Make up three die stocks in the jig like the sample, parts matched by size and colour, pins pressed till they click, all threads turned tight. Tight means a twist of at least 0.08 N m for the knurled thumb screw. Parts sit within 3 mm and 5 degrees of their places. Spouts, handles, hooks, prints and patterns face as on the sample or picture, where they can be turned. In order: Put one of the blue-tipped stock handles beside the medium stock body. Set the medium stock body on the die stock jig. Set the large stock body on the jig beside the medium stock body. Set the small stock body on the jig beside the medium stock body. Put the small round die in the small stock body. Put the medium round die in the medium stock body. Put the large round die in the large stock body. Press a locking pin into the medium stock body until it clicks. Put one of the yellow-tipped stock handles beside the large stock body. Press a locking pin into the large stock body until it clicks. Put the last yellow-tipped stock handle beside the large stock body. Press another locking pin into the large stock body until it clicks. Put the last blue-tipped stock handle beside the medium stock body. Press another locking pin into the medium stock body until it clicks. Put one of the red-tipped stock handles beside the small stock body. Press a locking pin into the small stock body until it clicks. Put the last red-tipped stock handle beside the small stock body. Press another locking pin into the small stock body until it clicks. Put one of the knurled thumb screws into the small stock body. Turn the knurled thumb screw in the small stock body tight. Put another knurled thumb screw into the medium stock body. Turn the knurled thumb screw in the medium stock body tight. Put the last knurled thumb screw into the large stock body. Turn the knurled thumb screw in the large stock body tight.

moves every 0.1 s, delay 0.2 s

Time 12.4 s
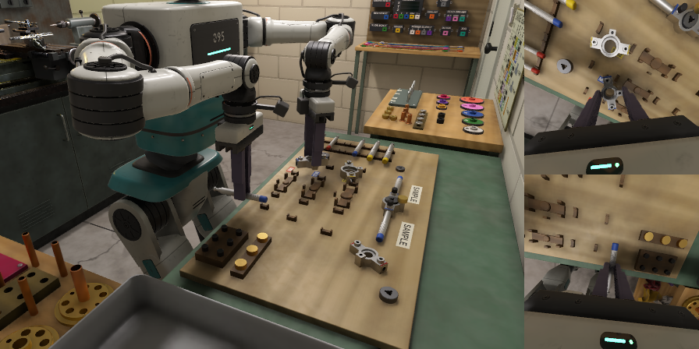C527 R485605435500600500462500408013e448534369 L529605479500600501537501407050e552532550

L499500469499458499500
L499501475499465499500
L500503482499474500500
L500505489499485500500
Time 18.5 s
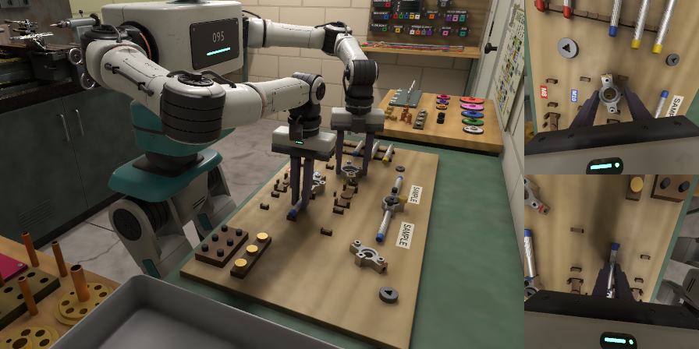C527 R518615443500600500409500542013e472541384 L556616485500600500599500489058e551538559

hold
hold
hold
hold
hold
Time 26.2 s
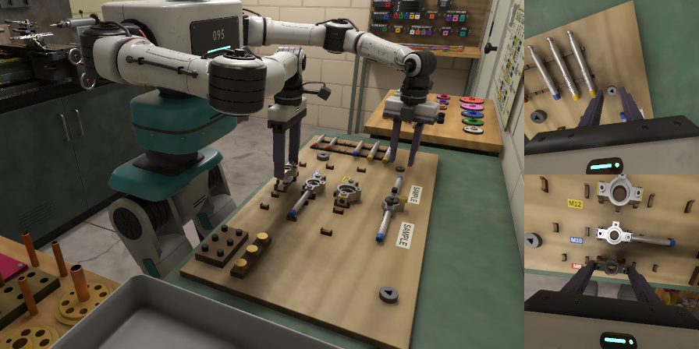C527 R511608472500600500458500409079e487537401 L592613495499600500584500445039e552536557

hold
hold
hold
hold
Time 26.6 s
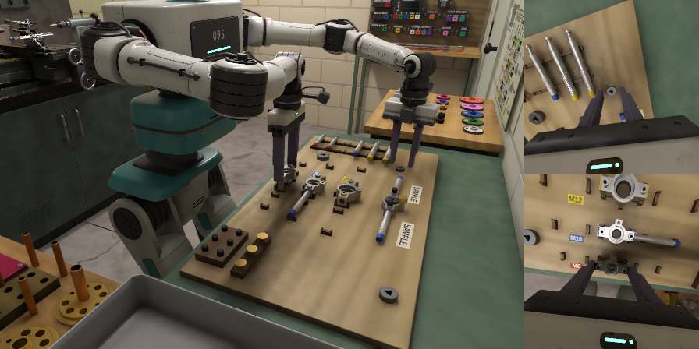C527 R511610472500600500458500409079e487537401 L592613494500600500584500445039e552536557

hold
hold
L499500501
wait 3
R500502500 L500503500
R500505500 L500506500
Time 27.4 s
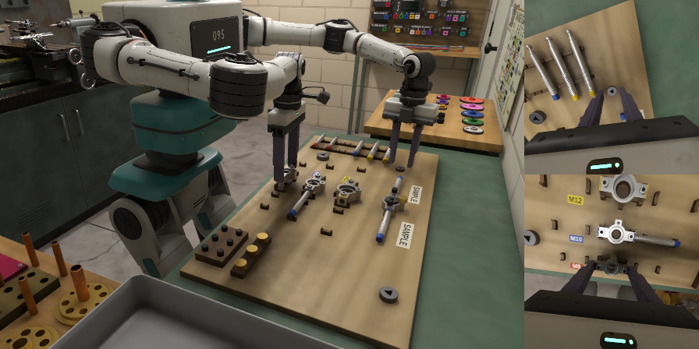C527 R511610472500600500458500409079e487537401 L592613495500600500584500445039e552536557

R500508500 L500507500
R500508500 L500506500500500499476
R499507500 L500504500
R499506500500500500510 L500503500500500500500
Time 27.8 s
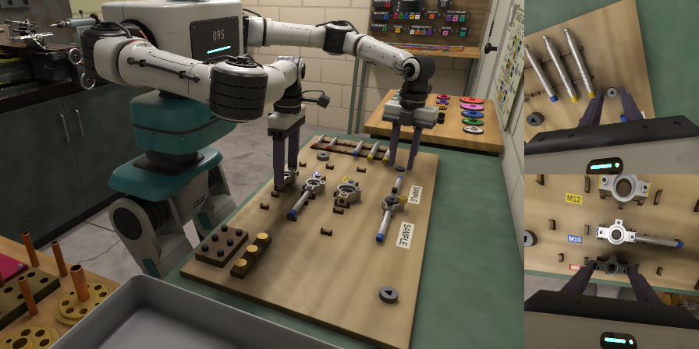C527 R511613472500600500458500409079e487539401 L592616495500600500584500445039e552538557

R500503500500500500509
R500502500
hold
hold
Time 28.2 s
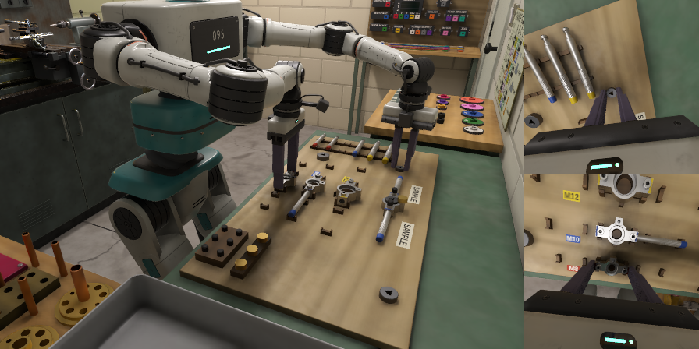C527 R510615472500600500458500409089e487540401 L592616495500600500584500445024e552538557

hold
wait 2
R500492500 L500493499
R501484500 L499485499
R501481500 L496477499
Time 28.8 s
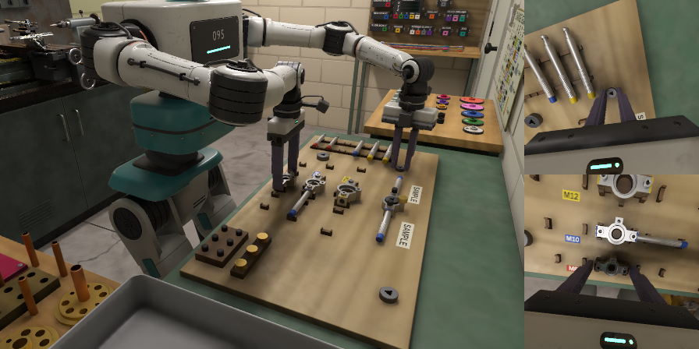C527 R510614472500600500458500409088e487539401 L592616495500600500584500445024e552537557

R500483499 L489476498500499500500
R502489493500503500500 L480480495500498500500
R505495485500507500460 L471487492
R510498473500513500460 L463493489500498501500
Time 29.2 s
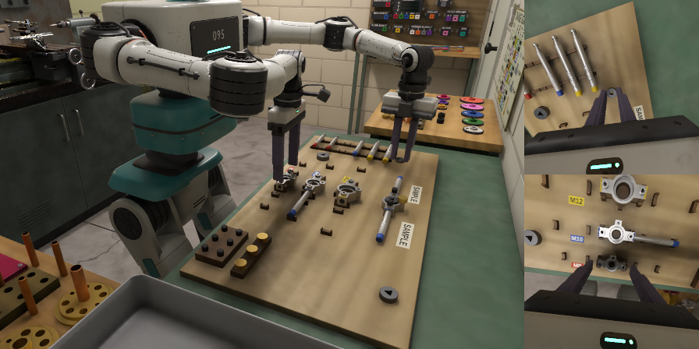C527 R511607472500600500457500410088e486536400 L589607494500600500584499446024e552533560

R515499460500519500460 L458498489500497501500
R519500449500524500500 L456500489500497501500
R521501443500527500500 L456500489500497501500
R522501440500529500473 L456500488
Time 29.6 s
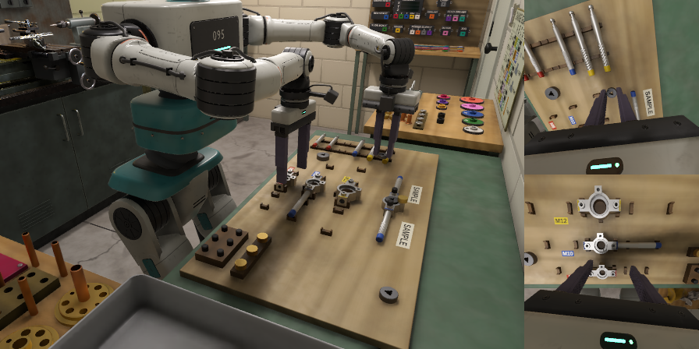C527 R516606458500600500438500422082e479535390 L572604489501600500586499449024e551533561

R522500440499529500500 L455501488501498501500
R522500440499528500500 L456501488501497501500
R522500440499528499500 L456500489500497500500
R522500440499528499500 L456500489499497500500e501497486
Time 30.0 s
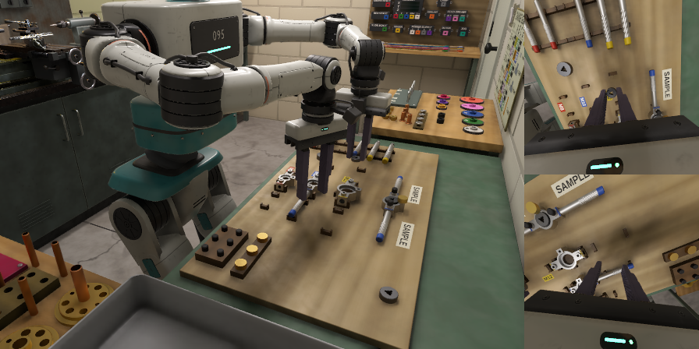C527 R526606432499600500411500455046e469535381 L553605484500600501588500452024e552533557

R522500440499528500500e494499496 L456500488
R522499440499529500500e498498499 L457499488500498501500
R523500441499528499500e505497503 L457500488500497501500
R522503442499527499500 L457501489500497501500e498505474
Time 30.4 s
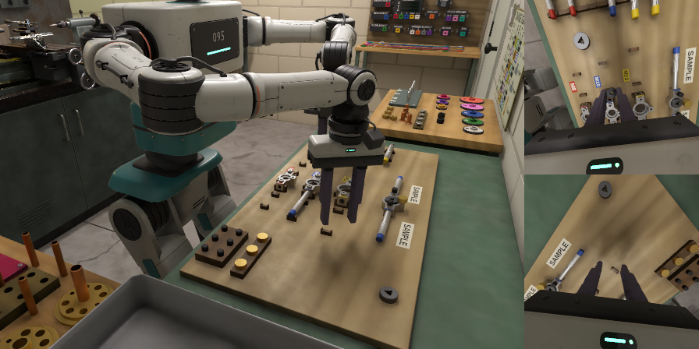C527 R536606405499600500400499497044e467535379 L534604478501600500590499456024e552531550

R521503444499526499500 L460500489500498500500e497506473
R518507454499522500500 L467502492500498500500e496506476
R515510465499517499500 L475504494e497504483
R510512479499510499500 L485506497500499501500e498503490
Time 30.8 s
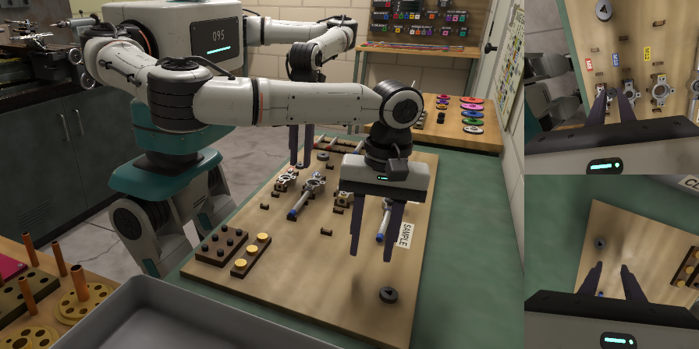C527 R546607381499600501407499537044e472536383 L516605473501600500591499459024e551533538

R505511490499505499500 L494506498
R503508498 L499504499
R502505500 L500503500
R501502501
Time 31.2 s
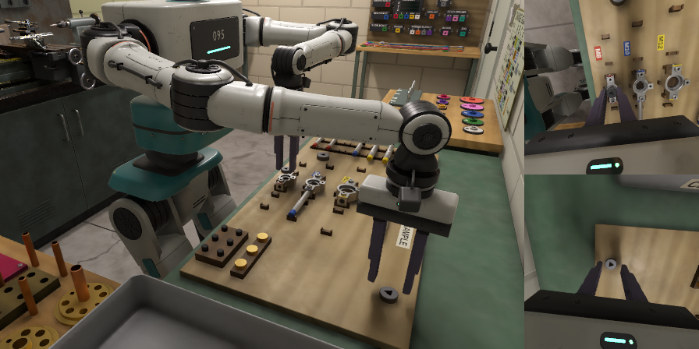C527 R549612372500600501413500550044e476538387 L511607472500600500592500461024e550535535

hold
hold
hold
R500503500 L500502500
